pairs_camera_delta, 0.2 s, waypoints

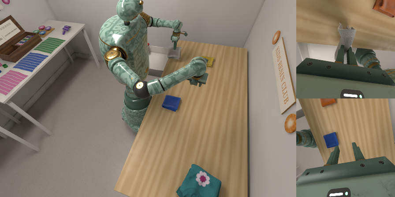R 285 -90 965, 23 31 92, 91 28 -31, 40. L 256 -483 1536, 1 74 68, -36 64 -68, 10. Base. Camera 1894, -8 -60 -80

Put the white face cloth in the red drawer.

R: position x=-1 y=+0 z=+0 | L: position x=-32 y=-8 z=+11 rotation rx=-1.0 ry=-0.1 rz=+0.2 grip=-4
